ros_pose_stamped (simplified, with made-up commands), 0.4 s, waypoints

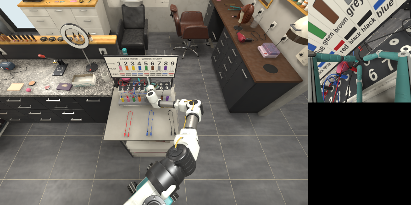R 712 -605 1038, 74 -54 -40, -47 2 -88, 24, tips 0 -18 168, 16 10 168, -16 9 167. Base. Head -42 57. Camera 27 -58 2043, 40 -35 -85, -66 -75 0
pose: {position: {x: 0.7118, y: -0.6050, z: 1.0378}, orientation: {x: -0.473, y: 0.691, z: -0.514, w: 0.183}}
gripper: {position: 0.0241}
thumb: {thumb_x: 0.0000, thumb_y: -0.0181, thumb_z: 0.1677}
index: {index_x: 0.0162, index_y: 0.0096, index_z: 0.1676}
middle: {middle_x: -0.0162, middle_y: 0.0090, middle_z: 0.1669}
base: {forward: 0.0000, left: 0.0000, turn_left: 0.000}
head: {pan: -0.725, tilt: 1.003}

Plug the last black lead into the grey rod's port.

pose: {position: {x: 0.5764, y: -0.5328, z: 1.0952}, orientation: {x: -0.509, y: 0.732, z: -0.432, w: 0.137}}
thumb: {thumb_x: 0.0000, thumb_y: -0.0180, thumb_z: 0.1678}
index: {index_x: 0.0160, index_y: 0.0095, index_z: 0.1676}
middle: {middle_x: -0.0163, middle_y: 0.0092, middle_z: 0.1671}
base: {forward: -0.0001, left: -0.0002, turn_left: 0.000}
head: {pan: -0.723, tilt: 1.003}
